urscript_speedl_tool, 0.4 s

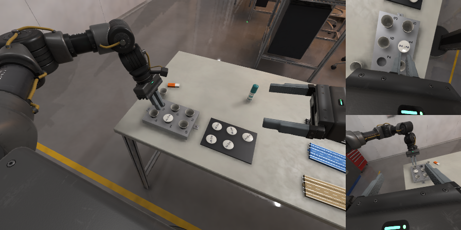R 220 279 263, -87 24 42, 44 2 90, 110. L -54 508 474, 38 91 -18, -44 0 -90, 14. Camera 610, 0 77 64, 100 0 0

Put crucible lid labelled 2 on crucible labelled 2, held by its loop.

speedl(in_tool([0.000, 0.000, 0.000, 0.00, 0.00, 0.00]), a=5) # right
rq_move(0) # right
speedl(in_tool([0.000, -0.003, 0.008, -0.01, 0.00, 0.00]), a=5) # left
rq_move(223) # left
